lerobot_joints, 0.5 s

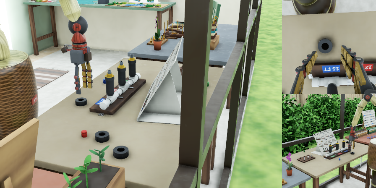R joints -8 4 48 110 1 18 23, 409 56 80, 0 0 -100, 27 96 0, 68. Torso joints 278. Base. Camera 797 -1336 633, -8 92 -38, 100 9 -1
{"j1.pos": -8.3, "j2.pos": 3.5, "j3.pos": 48.5, "j4.pos": 110.2, "j5.pos": 0.7, "j6.pos": 17.5, "j7.pos": 23.3, "grip.pos": 51, "t1.pos": 278.3, "forward.pos": 0.0, "left.pos": 0.0, "turn_left.pos": 0.0}

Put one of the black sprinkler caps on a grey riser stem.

{"j1.pos": -7.1, "j2.pos": 4.6, "j3.pos": 50.4, "j4.pos": 110.5, "j5.pos": -0.2, "j6.pos": 14.3, "j7.pos": 22.9, "grip.pos": 51, "t1.pos": 278.3, "forward.pos": 0.0, "left.pos": 0.0, "turn_left.pos": 0.0}
